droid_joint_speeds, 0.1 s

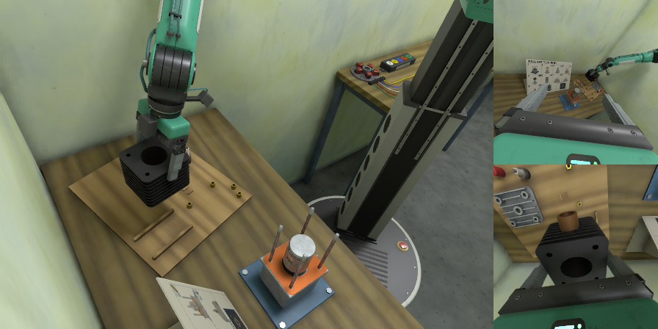R joints 30 83 -71 92 65 -39 50, 439 -639 208, 22 -12 -97, 47 88 -1, 104. L joints 26 34 -21 113 -88 66 -24, 557 99 521, 18 -92 -34, -91 -29 29, 110. Torso joints 932. Camera 889 -359 754, -68 -12 -72, -29 95 11

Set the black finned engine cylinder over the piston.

[0.08, 0.02, 0.13, 0.59, -0.39, -0.48, 0.76, 0.13, 0.01, -0.01, -0.01, -0.01, -0.01, 0.00, 0.00, 0.00, 0.000]
